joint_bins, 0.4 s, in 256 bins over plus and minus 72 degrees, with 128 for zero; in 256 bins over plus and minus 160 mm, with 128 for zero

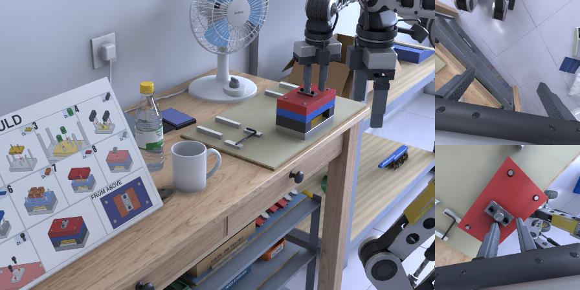R joints 97 69 -95 129 -87 90 137, 338 -255 130, 0 0 -100, -98 -22 0, 30. L joints -24 131 46 119 129 -84 52, 339 219 282, 0 0 -100, 0 100 0, 110. Torso joints 332. Base. Camera 668 1279 754, -5 -89 -46, -100 5 0

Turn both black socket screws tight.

139 131 139 134 146 141 133 124 128 128 128 128 128 128 128 255 128 128 128 128
